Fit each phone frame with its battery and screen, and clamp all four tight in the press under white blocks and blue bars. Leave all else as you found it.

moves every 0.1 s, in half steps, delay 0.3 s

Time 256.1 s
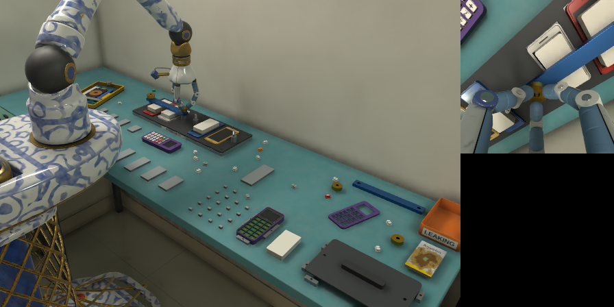C531 R459665599500600500551500586015t500486644i514508644m485507645e412548562

R499506498500618500500
R499506498497620499500
R499506498498618501500
R499506498500618500500
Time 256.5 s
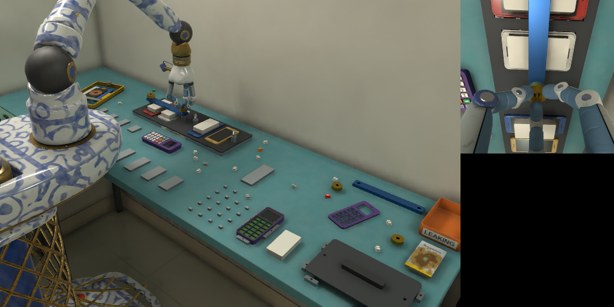C531 R459665599500600500599500516015t500486644i514508644m485507645e405552566

R497506499499620498500
R498506501499620498500e469530519
R500506500500620500500
R500506500500614500500
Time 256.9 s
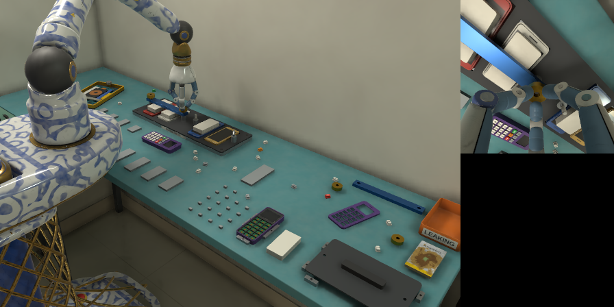C531 R459665599500600500576500435015t500486644i514508644m485507645e399557569

R500506500497600499500e478530515
R500506500497576499500
R500506500499544498500
R500506500500516500500
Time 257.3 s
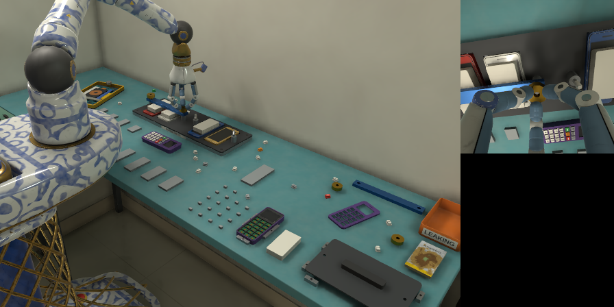C531 R459665599500600500501500400015t500486644i514508644m485507645e394562572

hold
hold
R500504500500504500500t500510495i484490490m519490489
R499504498500500500500t500502498i493496496m509496495
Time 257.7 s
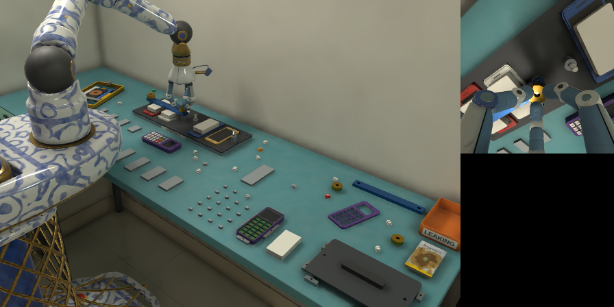C531 R459665599500600500474500404015t500486644i514508644m485507645e393564573

R499504498500472500500t500492502i504502501m497503501
R500504500500436500500t500488503i509505502m492506502
R500504500500404500500t500487503i510506502m491508502e514486493
R500504500498386501500t500489503i507504502m491507502
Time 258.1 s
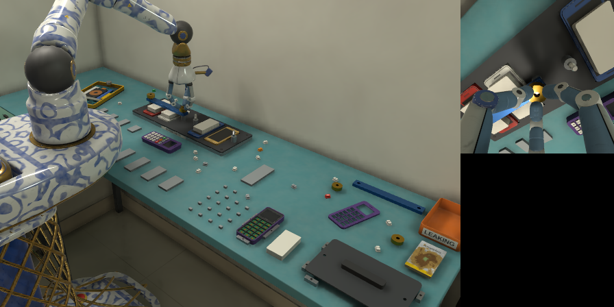C531 R459665599500600500475500403016t500485644i514508644m485507645e394563573

R499500498500382500500t500497501i502501501m497502501
R499500498500380500500t500501500
R499500498500382500500m502499500e524476486
R500500500500380500500
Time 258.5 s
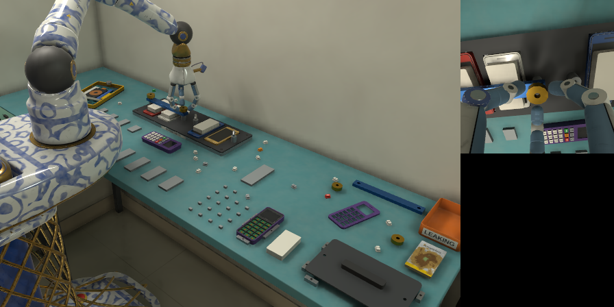C531 R459666599500600499533500406038t500473647i523513646m477514647e396560571

R500500500501380502500
R502500499501382502500
R501500502500382500500e528482484
R500500500500382500500
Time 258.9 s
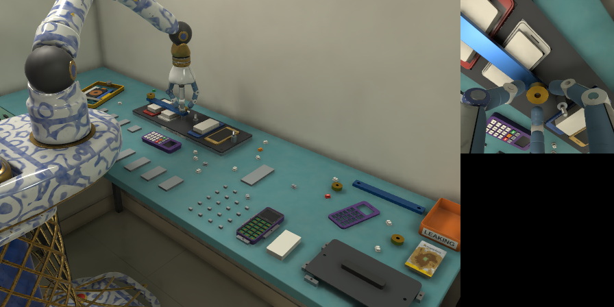C531 R459666598500600500597500476037t500473647i523513647m477514647e404553567

R500500500500382500500
R500500500500382500500
R500498500498382501500e529488482
R500498500498382501500
